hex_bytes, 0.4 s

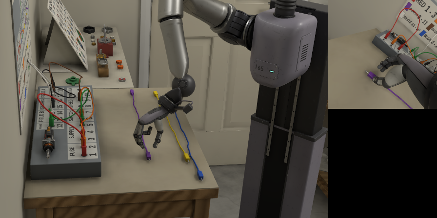R -8 778 1408, -1 97 -25, -98 -5 -17, 23, tips 13 21 104, 20 57 105, 6 57 105, -8 34 55. Base. Camera 1700, 2 42 91, 100 -5 0

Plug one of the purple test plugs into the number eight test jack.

7C57F78EA7F27FC80BB5C800800800800800800800800800800800800800800800
